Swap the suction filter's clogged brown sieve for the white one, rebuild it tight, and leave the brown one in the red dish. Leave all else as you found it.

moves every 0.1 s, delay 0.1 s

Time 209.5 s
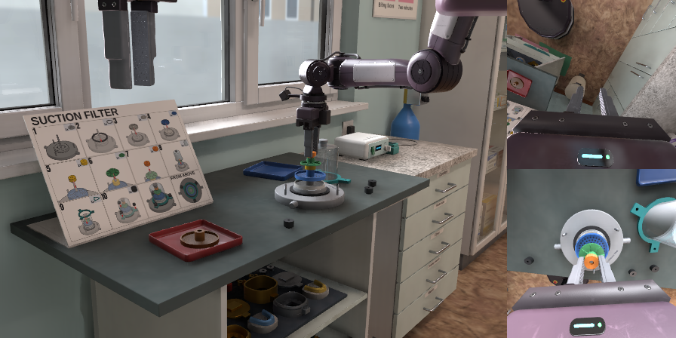C515 R538578590500600500549500587026e598518537 L467513383500600500463500407030e532420355

R502500501500547499500
R502500502500551500500
R502500502500552500500
R503500502500552500500
R503500502500552499500
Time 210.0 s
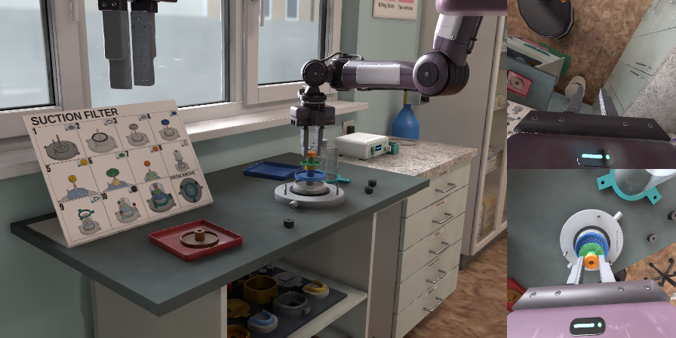C515 R538578590499600500599501512026e601519530 L467513383500600500463500407030e532420355

R503500502500552499500
R503500502500552500500
R503500502500552500500
R503500502500552499500
R503500502500552499500
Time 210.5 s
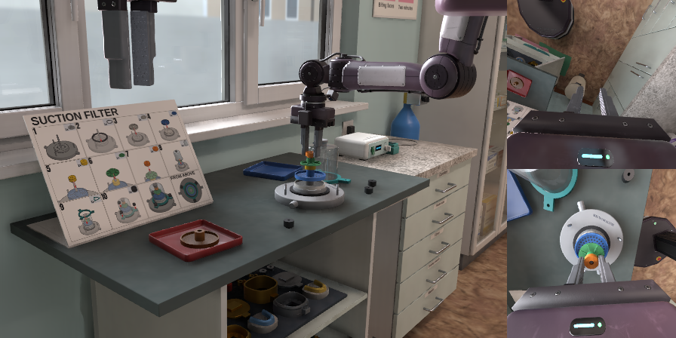C515 R538578590499600500571501430026e603520528 L467513383500600500463500407030e532420355

R504500502499552500500
R504500502499552500500
R504500501500552499500
R504500501499552499500
R504500501499552499500
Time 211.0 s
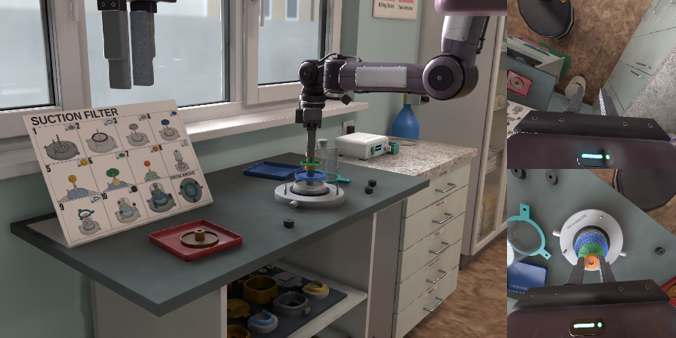C515 R538578590499600501469500405026e603520527 L467513383500600500463500407030e532420355

R504500501499551499500
R504500501500551499500
R504500501500552499500
R503500501500553499500
R503500501500552500500e488497508
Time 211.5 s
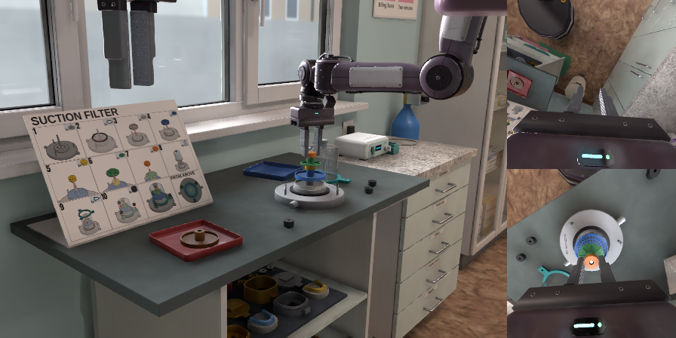C515 R538578590500600500403500475026e601520528 L467513383500600500463500407030e532420355

R503500501500551500500
R503500501499552500500
R503500501499552500500
R503500501500552499500
R503500500500551499500e489496504
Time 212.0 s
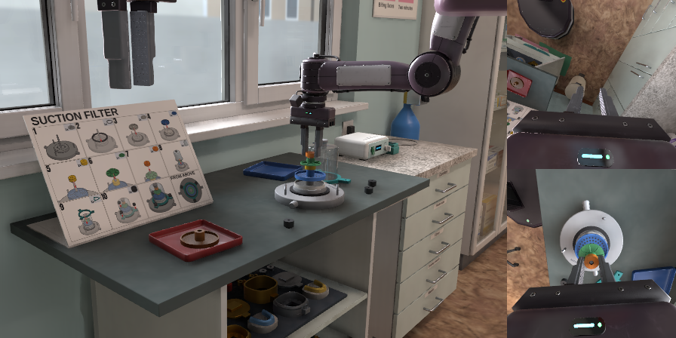C515 R538578590500600500420500560026e596518531 L467513383500600500463500407030e532420355

R503500501500551500500e495498502
R503500501500551500500e497499502
R503500501500551500500e498499502
R503500501499552500500e498499501
R502500501499552500500e498499501
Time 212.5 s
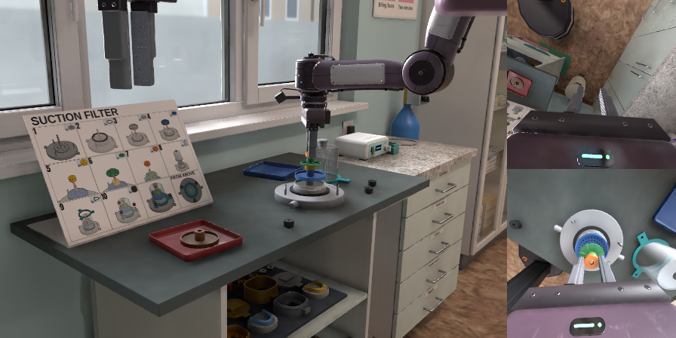C515 R538578590500600500518500598026e593518531 L467513383500600500463500407030e532420355

R502500501500539500500
R503500501500518500500
hold
hold
hold
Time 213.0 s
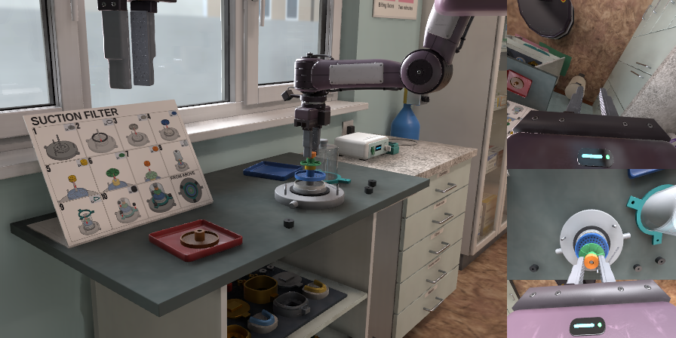C515 R538578590500600500561500580026e592518531 L467513383500600500463500407030e532420355

R503500501500518500500e501499501
R503500501500535500500e501499501
R503500501500525500500
hold
hold
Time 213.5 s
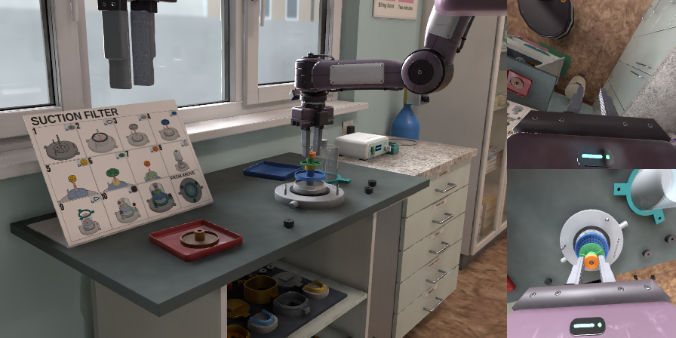C515 R538578590500600500584500554026e592518531 L467513383500600500463500407030e532420355

R503500501499513500500e500499502
R503500501499525500500
R503500502500517500500
R503500502500505500500
hold
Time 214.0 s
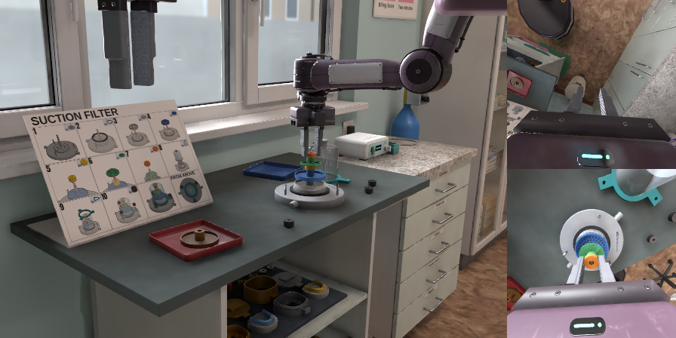C515 R538578590500600500594500533026e592517531 L467513383500600500463500407030e532420355

hold
R503500502500499500515
R503500502500499500512
hold
hold
R501499500500499500500
